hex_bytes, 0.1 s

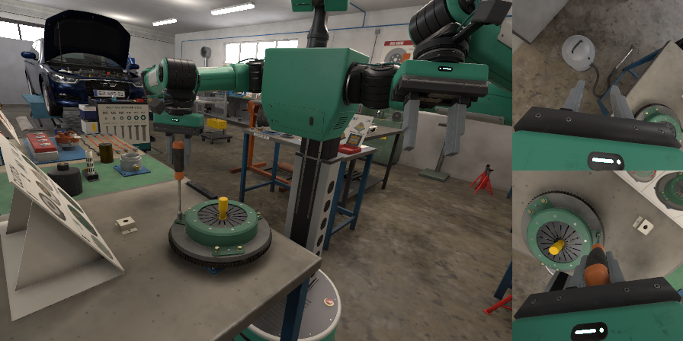R -182 207 632, -1 100 0, -100 -1 6, 29. L 262 61 362, -12 88 -46, -97 0 26, 45. Base. Camera 445, 3 33 94, 100 -9 0

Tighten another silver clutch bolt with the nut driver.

8038078007F17FEA94FF2800800800800800800970800800800
